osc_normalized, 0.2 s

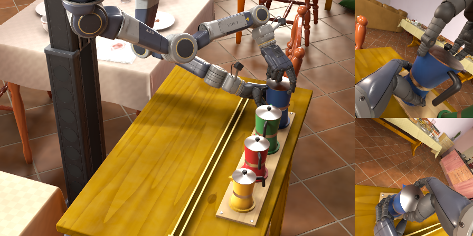R 585 144 163, 0 0 -100, 88 -48 0, 81, tips 16 2 124, 24 98 125, 6 98 125, -10 43 56, -22 41 51. L 581 149 52, 75 -46 -48, -52 -85 0, 91, tips 15 8 124, 24 -98 126, 6 -99 125, -10 -41 59, -21 -39 54. Base. Camera 827 -1453 1159, -29 76 -59, 93 36 0

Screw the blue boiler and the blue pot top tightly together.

[-0.006, -0.005, 0.025, 0.008, 0.003, 0.180, -0.38, 0.000, 0.000, 0.000, 0.000, 0.000, 0.000, 0.000, 0.000, 0.000, 0.000, 0.000, 0.000, 0.000, 0.000, 0.000, 0.000, 0.000, 0.000, 0.000, 0.000, 0.000, -0.88, 0.000, -0.008, 0.000, 0.001, -0.006, 0.000, 0.000, 0.000, 0.000, 0.000, 0.000, 0.000, -0.006, 0.000, -0.006, 0.000, 0.000, 0.000]
